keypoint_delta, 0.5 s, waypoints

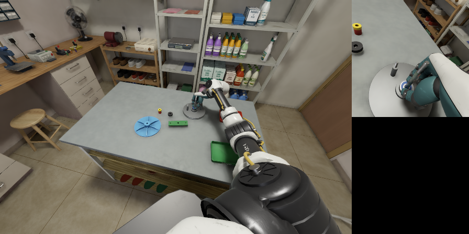R 138 571 648, -25 96 -15, -54 -1 84, 6, tips 17 32 124, 16 61 125, 6 43 74, -10 40 66, -22 39 59. Base. Head -33 45. Camera 1460, 1 72 69, 100 -1 0

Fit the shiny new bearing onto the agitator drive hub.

R499521497499500504504500496t495500500i499501500m500500499r500500500l500500500 B500500500
